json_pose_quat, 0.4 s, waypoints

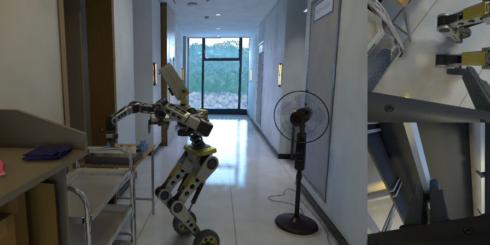R 503 -247 780, -2 1 -100, -54 -84 0, 6. L 309 190 974, -7 -54 -84, -99 14 -1, 99. Base. Camera 970 1934 1312, -43 -89 -15, -90 43 0
{"right": {"position": [0.503, -0.247, 0.780], "rotation": [0.003, -0.960, 0.279, 0.010], "gripper": 0.006}, "left": {"position": [0.309, 0.190, 0.974], "rotation": [0.211, 0.628, -0.724, 0.189], "gripper": 0.099}, "base": [0.000, 0.000, 0.000]}

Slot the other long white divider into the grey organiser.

{"right": {"position": [0.504, -0.247, 0.770], "rotation": [0.004, -0.960, 0.279, 0.020], "gripper": 0.000}}
